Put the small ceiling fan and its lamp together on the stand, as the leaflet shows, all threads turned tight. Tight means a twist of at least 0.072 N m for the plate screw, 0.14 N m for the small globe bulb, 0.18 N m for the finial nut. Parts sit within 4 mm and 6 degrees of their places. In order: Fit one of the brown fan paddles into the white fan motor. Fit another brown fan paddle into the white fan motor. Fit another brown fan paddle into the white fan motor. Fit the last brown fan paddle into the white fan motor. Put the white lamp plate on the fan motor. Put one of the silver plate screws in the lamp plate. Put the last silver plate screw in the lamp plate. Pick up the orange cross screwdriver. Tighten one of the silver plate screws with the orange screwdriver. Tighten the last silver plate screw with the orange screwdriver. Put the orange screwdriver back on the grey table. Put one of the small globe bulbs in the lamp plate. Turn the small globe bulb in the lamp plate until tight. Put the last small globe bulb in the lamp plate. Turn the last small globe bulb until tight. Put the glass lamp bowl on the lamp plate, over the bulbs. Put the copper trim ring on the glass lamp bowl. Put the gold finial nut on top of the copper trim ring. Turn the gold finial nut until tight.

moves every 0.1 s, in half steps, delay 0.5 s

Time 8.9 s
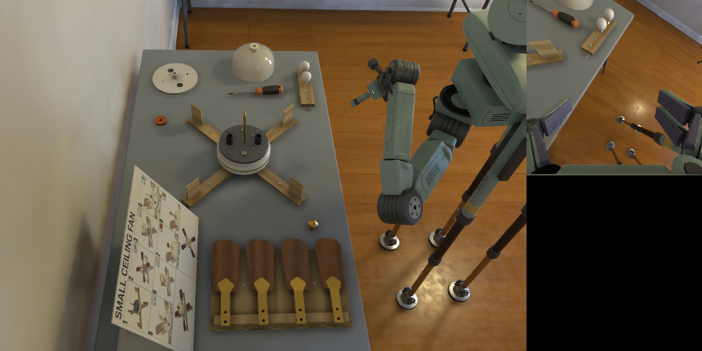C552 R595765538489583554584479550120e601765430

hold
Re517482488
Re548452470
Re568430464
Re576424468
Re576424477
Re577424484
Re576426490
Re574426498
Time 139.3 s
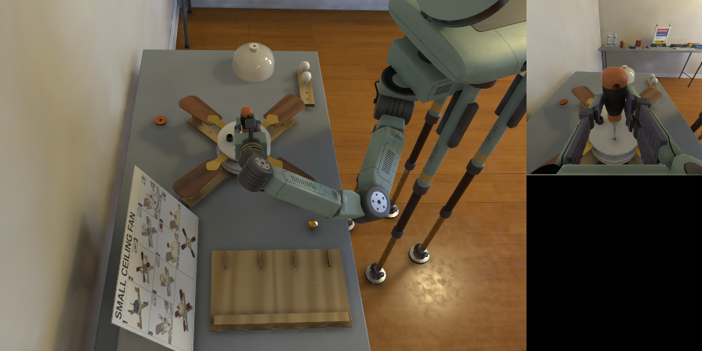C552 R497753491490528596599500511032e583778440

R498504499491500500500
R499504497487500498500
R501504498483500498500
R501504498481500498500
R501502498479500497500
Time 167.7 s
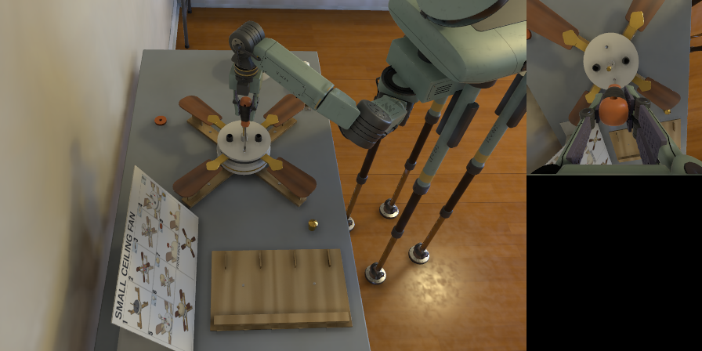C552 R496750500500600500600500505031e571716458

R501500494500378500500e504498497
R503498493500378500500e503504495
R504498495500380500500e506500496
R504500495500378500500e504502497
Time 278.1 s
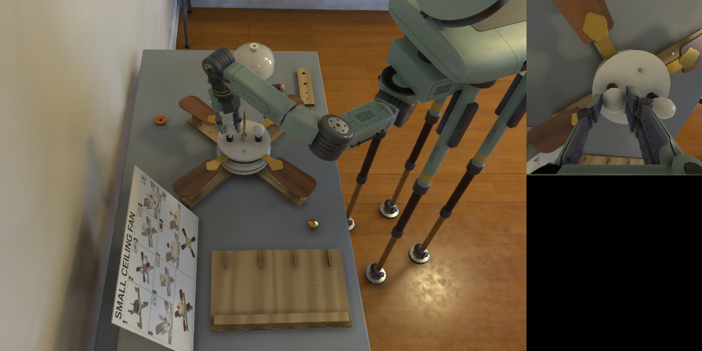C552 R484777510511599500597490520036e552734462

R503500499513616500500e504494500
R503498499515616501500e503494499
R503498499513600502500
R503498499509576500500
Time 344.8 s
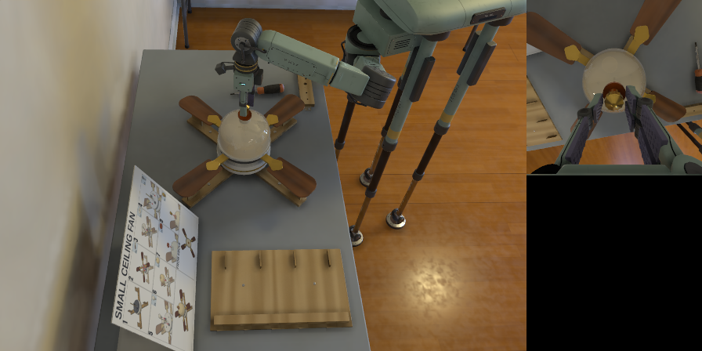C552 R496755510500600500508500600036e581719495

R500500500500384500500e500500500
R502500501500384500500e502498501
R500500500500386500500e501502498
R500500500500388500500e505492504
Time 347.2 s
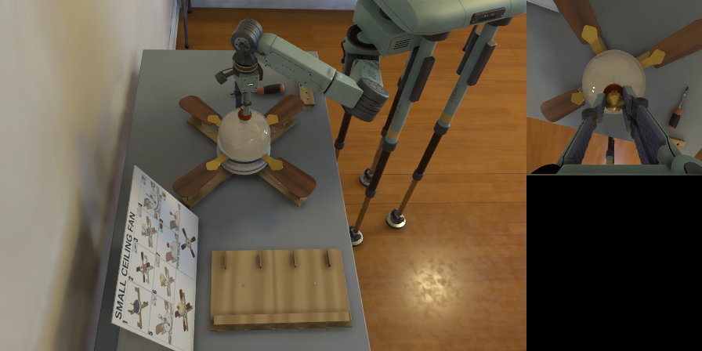C552 R495756510499600500476500597026e578727491

R503500499498616499500e500500500
R503500499498618499500e502496501
R503500499499616497500e498504499
R503500499501616498500e502498501
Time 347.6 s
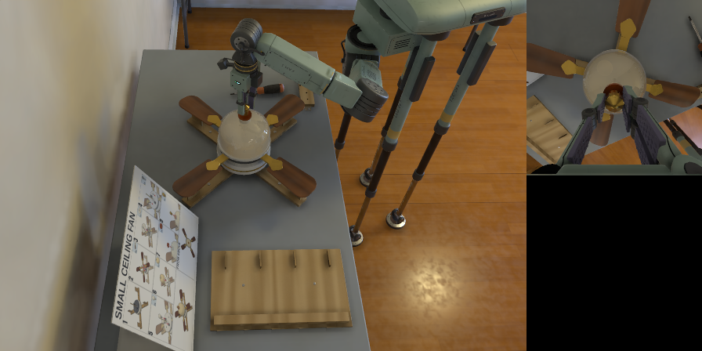C552 R495756511500600500565500576026e578727491

R501500498501618498500e500500500
R501500498498616499500e504494502
R501500498498616499500
R501500498498612499500e500500500
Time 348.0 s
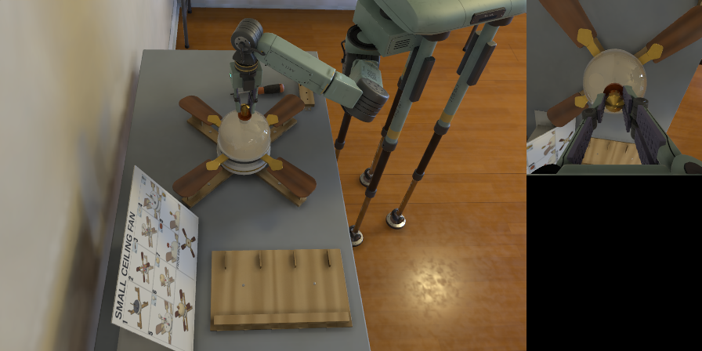C552 R496756511500600500599500512026e578727491

R501500498500598500500e502496501
R501500498500574500500
R500500500500542500500
hold
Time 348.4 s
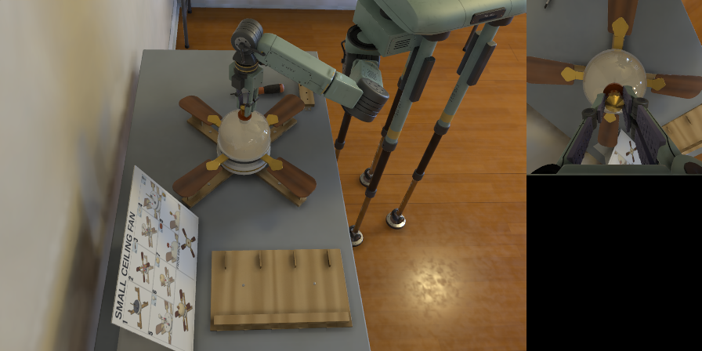C552 R496756511500600500574500433026e578727491

hold
R500500500500500500500
R500500500500498500510
R500500500500486500509
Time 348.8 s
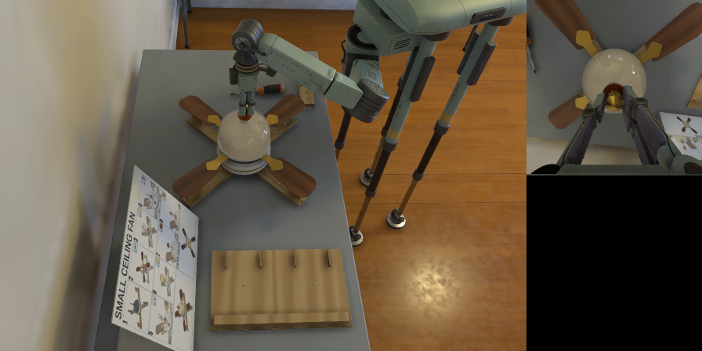C552 R496756510500600500514500401026e578728491

R500500500500468500500
R500500500500434500500
R500500500500404500500
R500498500500388500500e518456518
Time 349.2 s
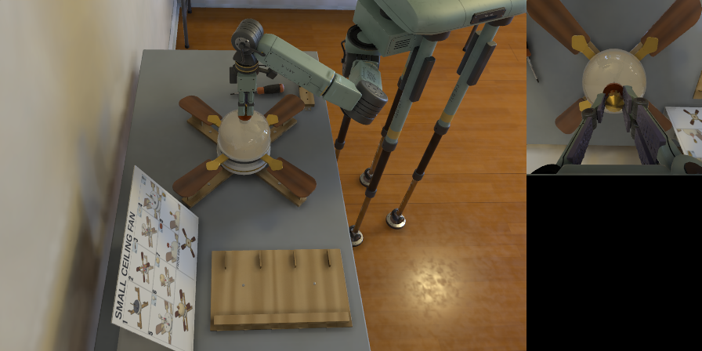C552 R496756510500600500507500400026e577729490

R500498500500384500500
R500500500500386500500e510476511
R498502499499384502500e505488507
R498500499499386502500e502500501
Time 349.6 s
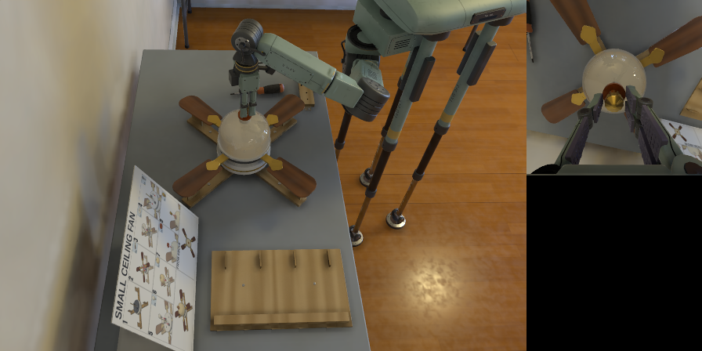C552 R496756511500600500541500409036e578727491

R500498500500384500500e502498501
R500500500502384501500e500500500
R500500500500384500500e501502498
R500500500500386500500e502498501
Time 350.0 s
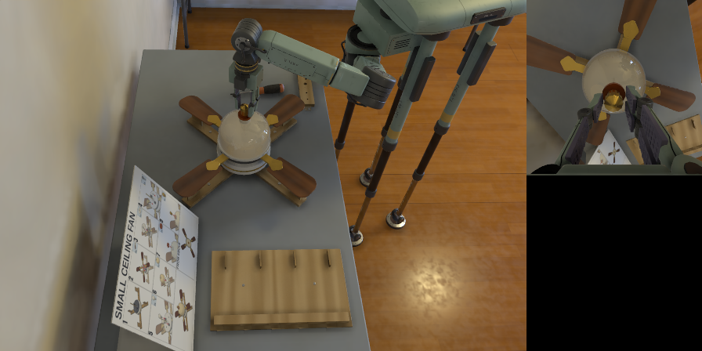C552 R496756511500600500595499469036e581719495

R500500500499384502500e501502498
R500500500499382502500e499506497
R500500500500384500500e499504497
R500500500500386500500e496504498
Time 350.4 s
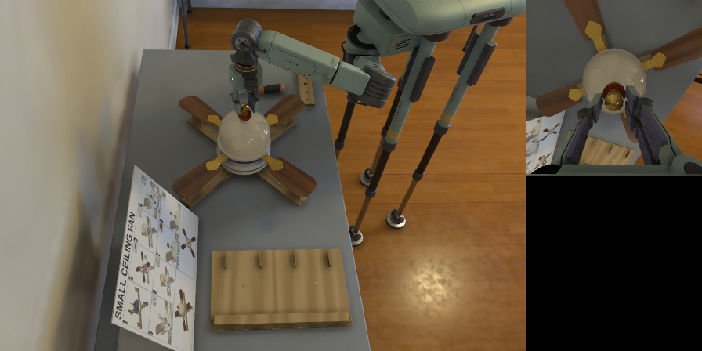C552 R496756510500600500586500551036e581718495

R501500498500384500500e502498501
R501500498500384500500e500502500
R500500500500386500500e502498501
R500500500500384500500e500500500
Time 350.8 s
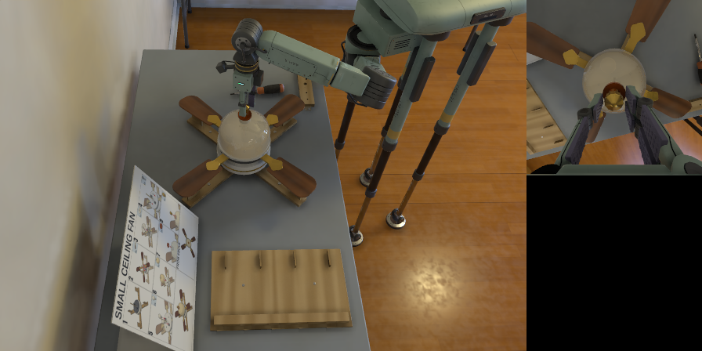C552 R496756510500600500509500600036e581719495

R500500500499384502500e501502498
R500500500499382502500e502498501
R500500500500384500500e500500500
R500500500500384500500e502498501
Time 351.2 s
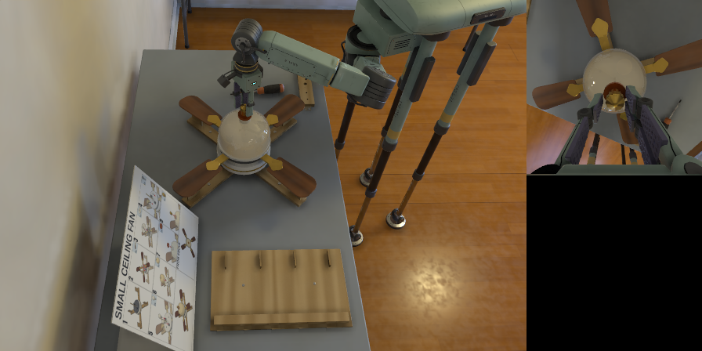C552 R496756510500600500439500579036e581719495

R500500500500388500500e499504497
R502500501500402500500
R500500500500426500488
R500500500500470500500
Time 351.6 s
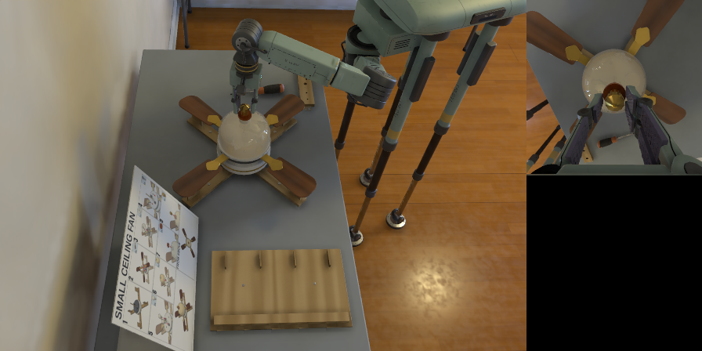C552 R496756510500600499400500506036e582719495

R500500500500518500500e496514494
R500500500500564500500
R500500500500600500500
R500500500500614500500
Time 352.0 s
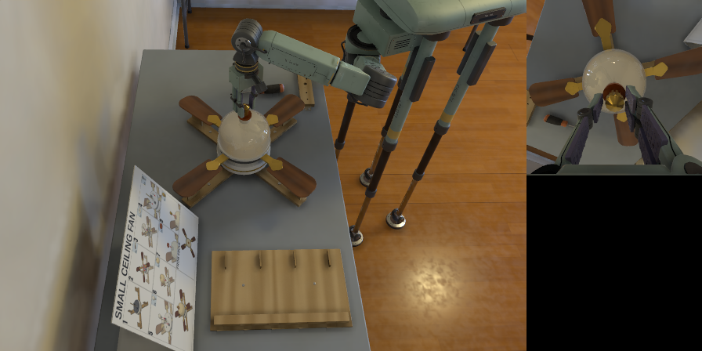C552 R496756510500600500423500436036e582718495

R501500503501616498500
R501500503501616498500e489524490
R502500501501618498500e492516494
R502500501501616498500e500500500
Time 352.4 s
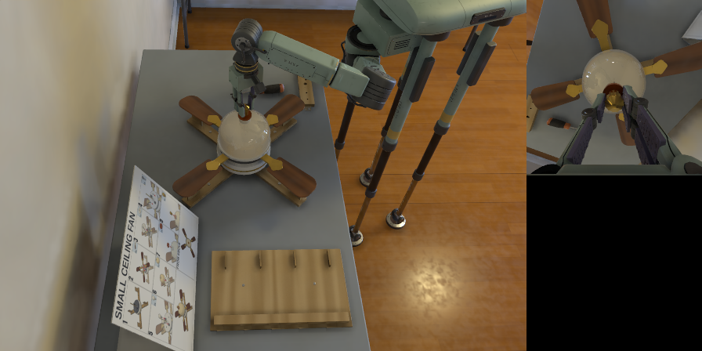C552 R496756510500600499407500464026e580721493

R502500501501616498500
R502500501501616498500e500500500
R504500502501614498500e500500500
R504500502500616500500e504494502
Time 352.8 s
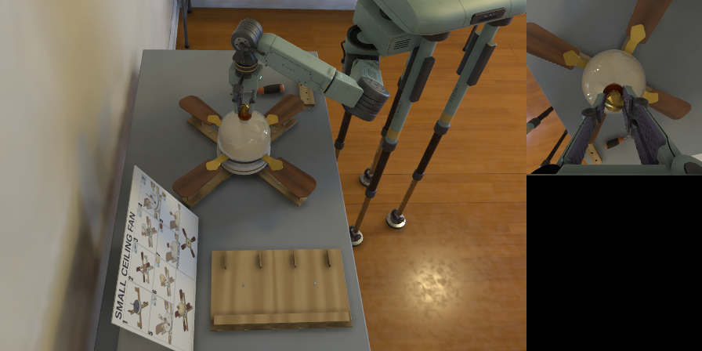C552 R496756510500600499407500537026e578726491

R504500502498616499500e500500500
R504500502499616497500e501494503
R503500499499614497500e498502499
R503500499501616498500e502496501
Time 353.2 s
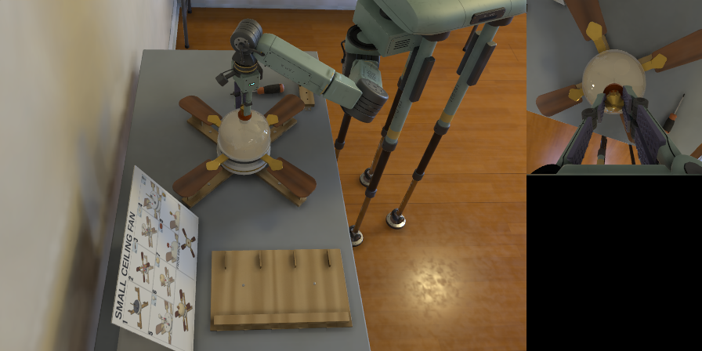C552 R495756510500600500466500594026e577727491

R503500499501616498500e498504499
R503500499498614499500e502498501
R503500499498616499500e498504499
R503500499501614498500e502496501
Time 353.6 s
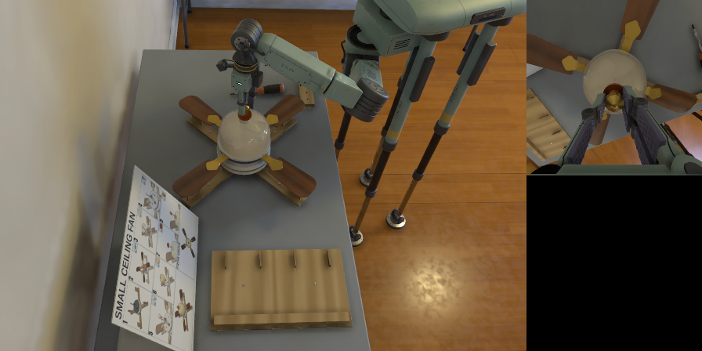C552 R495756511500600500548501588026e578727491

R503500499501614498500e502496501
R503500499498614499500e504494502
R501500498498616499500e500502500
R501500498498616499500e500500500
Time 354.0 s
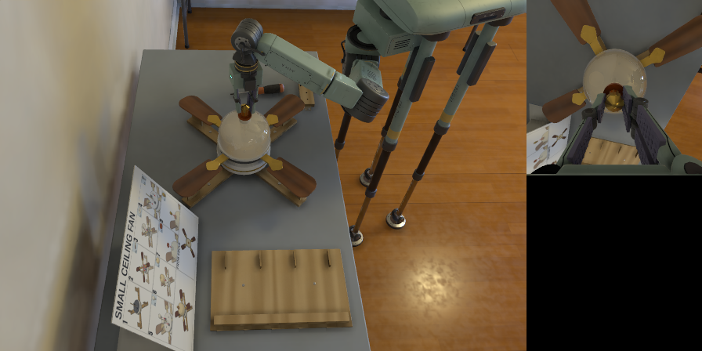C552 R496756511499600500598501522026e578727491

R501500498501614498500
R501500498499596497500e489518495
R501500498498576499500e496508498
R500500500500542500500
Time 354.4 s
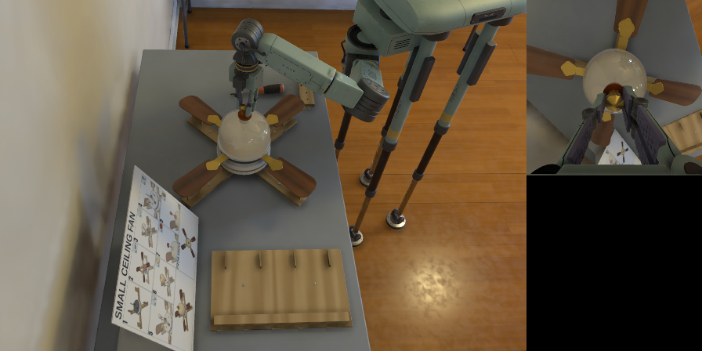C552 R496756511500600500582500442026e578727491

R500500500500514500500
hold
hold
R500500500500486500509
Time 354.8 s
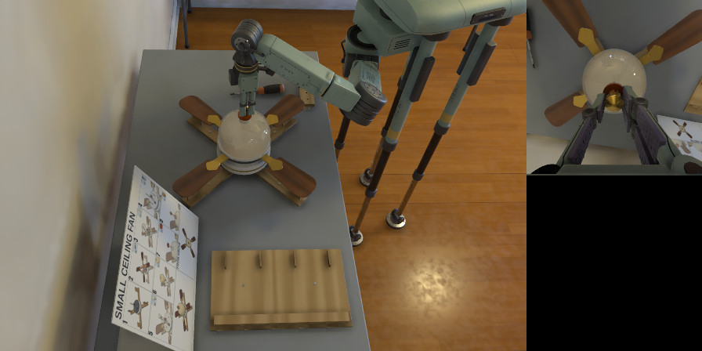C552 R496756511500600500519500402026e577730490

R500500500500466500500
R500500500500432500500e514472509
R500500500500404500500
R500500500500388500500
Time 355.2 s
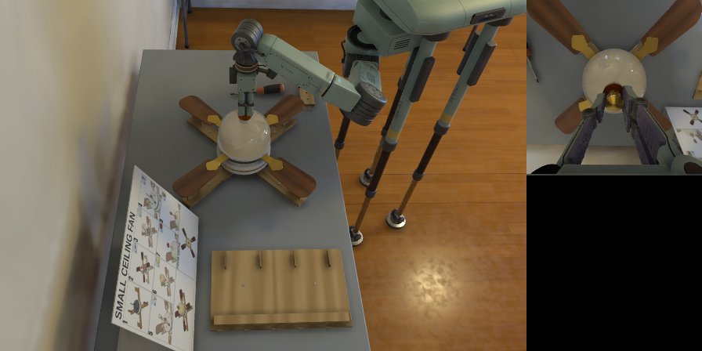C552 R496756510500600500507500400026e577730490

R500500500499386502500
R500500500499384502500
R499500502500386500500e506482510
R498500499502384501500e496506498
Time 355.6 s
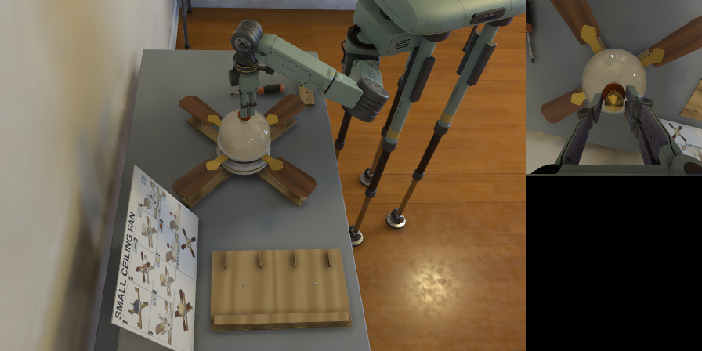C552 R496756510500600500542500409036e578727491

R498500499502384501500e497506496
R500500500500384500500e501502498
R500498500500386500500e503494504
R500500500499386502500e502498501
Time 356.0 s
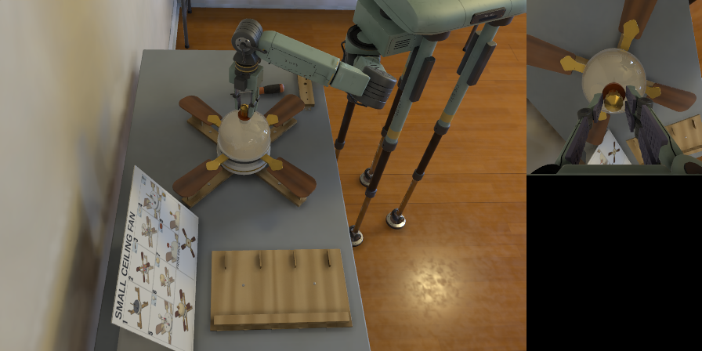C552 R496756511500600499595500470036e582719495

R501500498500382500500e499506497
R500500500500386500500e498502499
R498500499500386500500e498502499
R500500500500384500500e501500498
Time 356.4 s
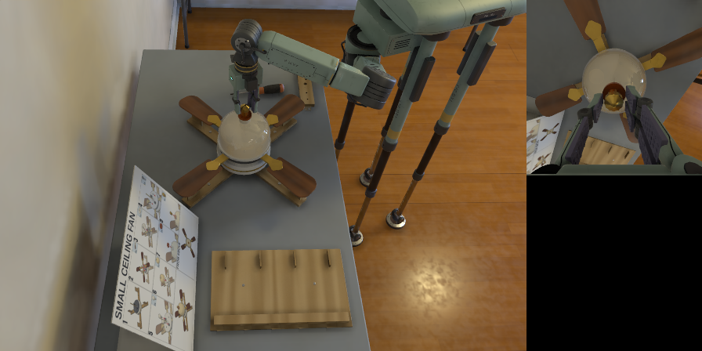C552 R496756511500600500586500551036e581719495

R501500498500384500500e503500499
R501500498500384500500e501502498
R500500500500384500500e503496504
R500500500500386500500e501496503
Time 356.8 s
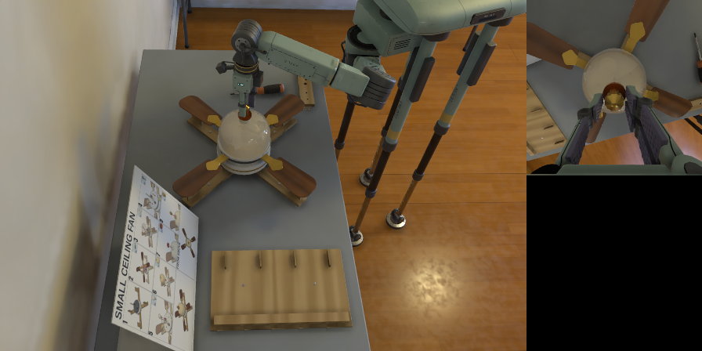C552 R496756510500600500518500598036e581719495

R502500501500384500500e502500501
R502500501500386500500e499504497
R500500500500384500500e499504497
R500500500500384500500e500498500
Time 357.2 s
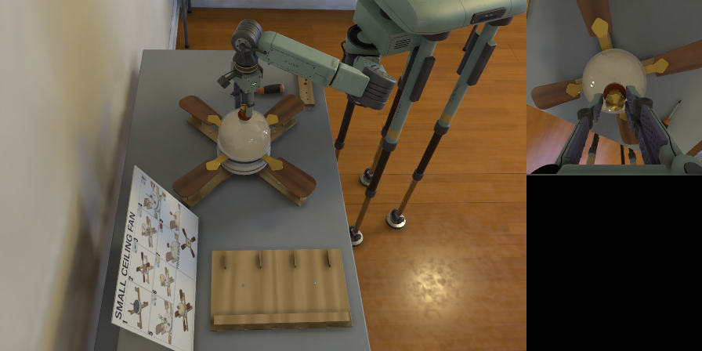C552 R496756510500600500439500579036e581719494

R500500500500388500500e501496503
R500500500500404500500e501496503
R500500500500428500486
R500500500500472500500e500498500
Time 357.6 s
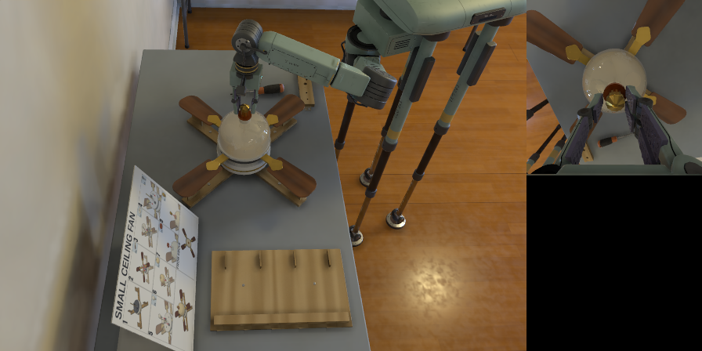C552 R496756510500600500400500496036e582719494

R502500501498516499500
R500500500500564500500
R500500500500598500500
R500500500500614500500
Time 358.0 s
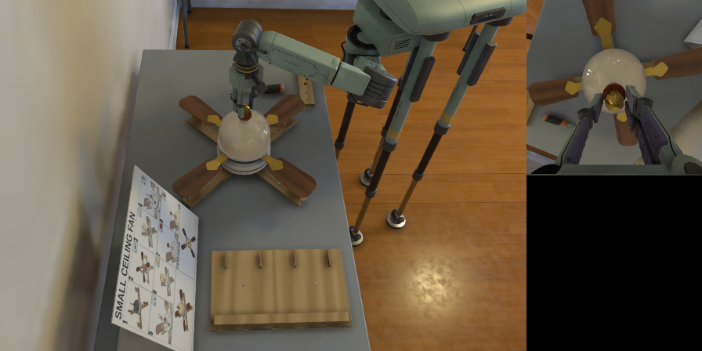C552 R496756510500600500422500437036e582718495

R499500502500618500500
R501500503501618498500e490520493
R502500501501616498500
R502500501501616498500e500500500
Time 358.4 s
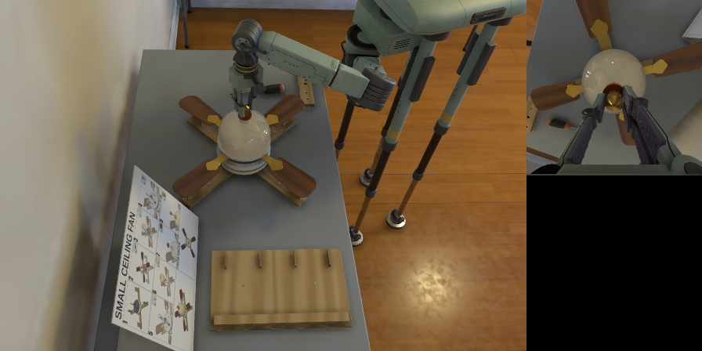C552 R496756510500600500411500454026e581720494

R502500501501616498500
R502500501498616499500e501494503
R502500501498616499500e500500500
R504500502498614499500e504494502
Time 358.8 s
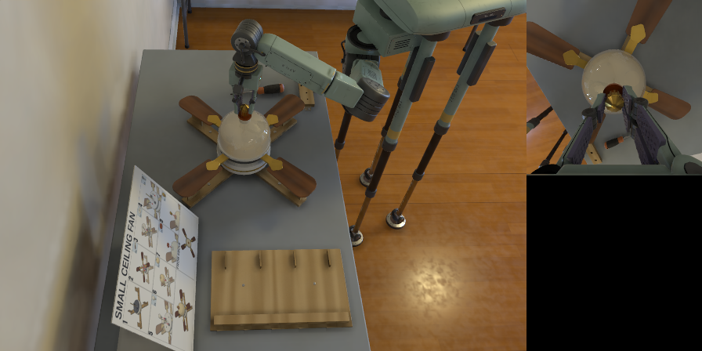C552 R496756510500600500407500537026e578726491

R504500502499616497500e499496502
R504500502499616497500e501494503
R503500499499614497500e500500500
R503500499499614497500e502498501
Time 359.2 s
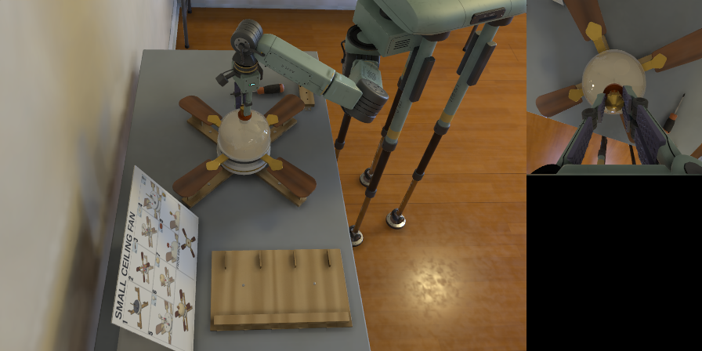C552 R495756510499600500476500597026e578728491

R503500499498616499500e500502500
R503500499500618500500e502498501
R503500499501616498500e501502498
R503500499498614499500e500498500
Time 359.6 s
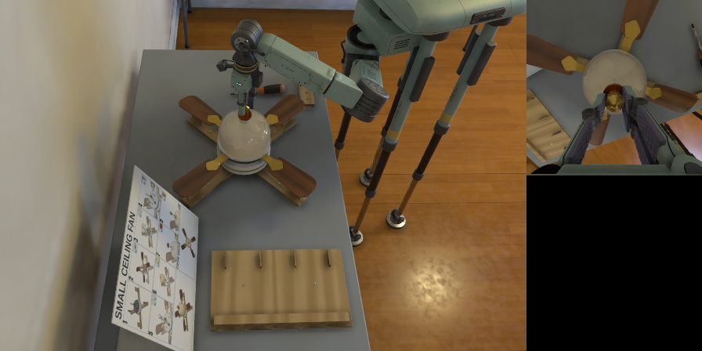C552 R495756511500600500548500588026e578727491

R502500501498616499500e504494502
R502500501501616498500e502498501
R502500501501618498504e502498501
R502502501500616500500e498504499
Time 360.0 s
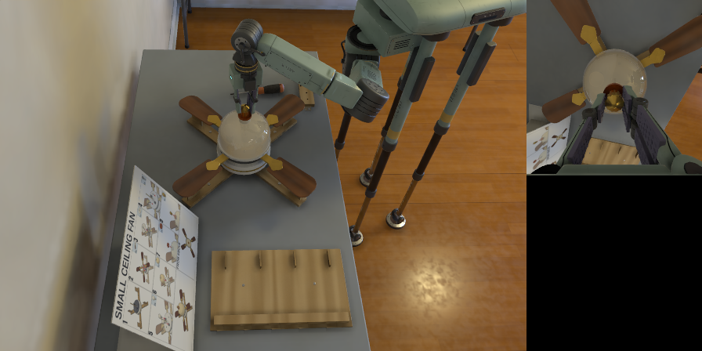C552 R496756511500600500598500522026e578727491

R503502499498614499500
R502502501499602497500e495510497
R503502499501580498500e504494502
R503500499500546500500
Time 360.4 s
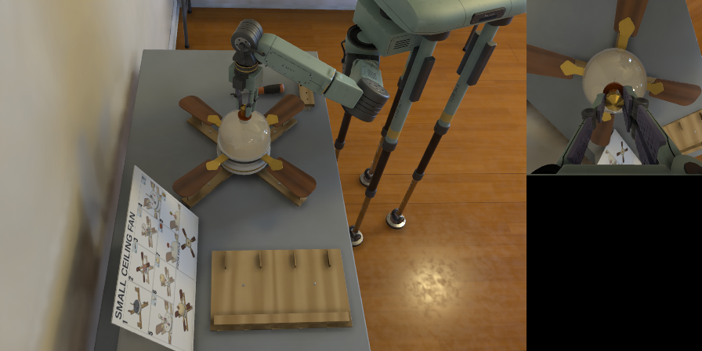C552 R496756510500600500582500442027e578727491

hold
hold
hold
R502500501501502498514
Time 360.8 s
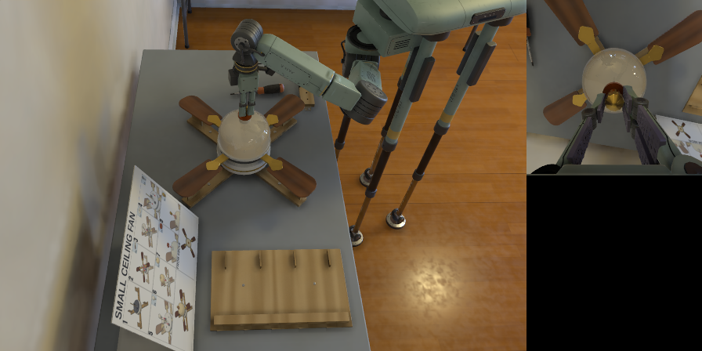C552 R496756510500600500515500401027e578728491

hold
hold
hold
hold
hold
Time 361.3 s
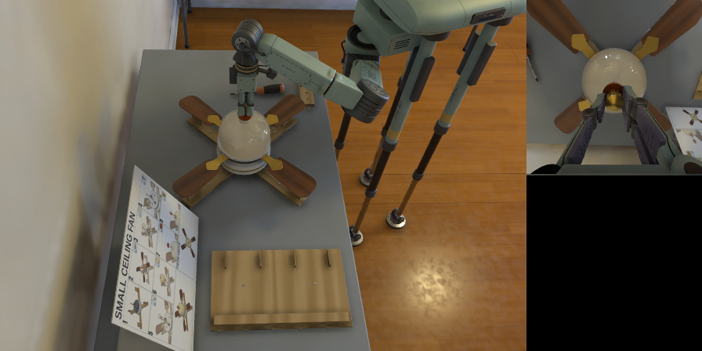C552 R496756510500600500508500400026e578728491

R500496500
R500490500
R500476500499498502500
R502458501
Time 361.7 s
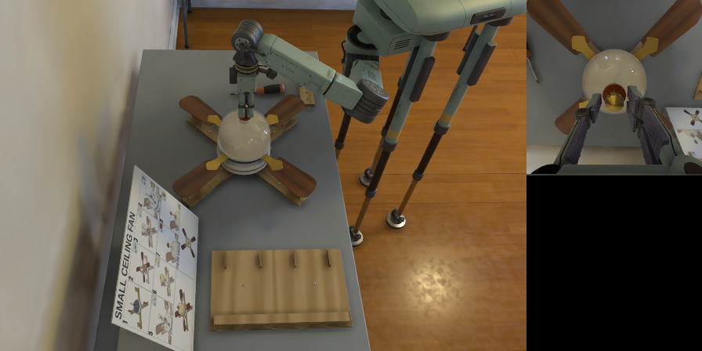C552 R496756511500600500507500400040e578728491

R505444504497490507500
R511440510493478514500
R519442511490470522500
R523452513489462528500
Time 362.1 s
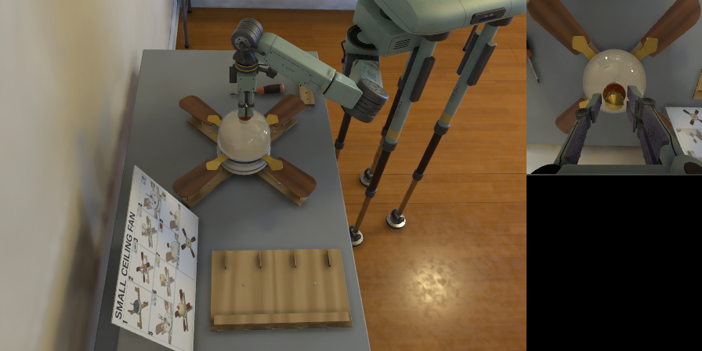C552 R496755511500600500507500400040e577727491

R521466512490466524500
R515478510491474518500
R508488506496484509500e525484508
hold
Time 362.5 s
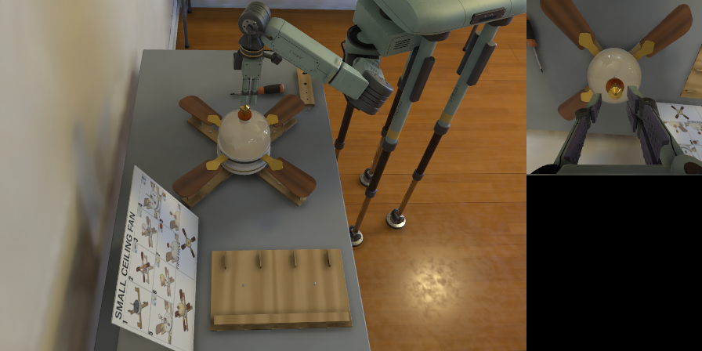C552 R498743512493600496518497402040e580722493

hold
hold
hold
hold
